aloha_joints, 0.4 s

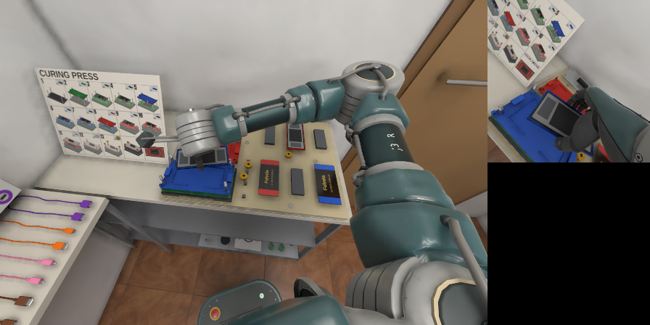R joints 90 33 -97 121 49 -87 102, 496 -5 135, 2 6 -100, 99 -15 2, 69, tips 15 6 124, 21 89 126, 4 90 126, -13 90 122, -28 86 109. Torso joints 612. Base. Head -17 53. Camera 124 -24 575, 57 -17 -80, -29 -96 0
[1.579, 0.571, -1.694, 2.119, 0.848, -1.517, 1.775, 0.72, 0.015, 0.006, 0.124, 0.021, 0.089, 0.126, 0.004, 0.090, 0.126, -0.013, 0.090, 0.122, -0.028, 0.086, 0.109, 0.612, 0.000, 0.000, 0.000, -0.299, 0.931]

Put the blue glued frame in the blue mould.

[1.459, 0.389, -1.738, 2.022, 0.775, -1.701, 2.082, 0.56, 0.015, 0.018, 0.124, 0.021, 0.083, 0.126, 0.004, 0.086, 0.125, -0.012, 0.089, 0.121, -0.028, 0.087, 0.109, 0.613, 0.000, 0.000, 0.000, -0.297, 0.931]
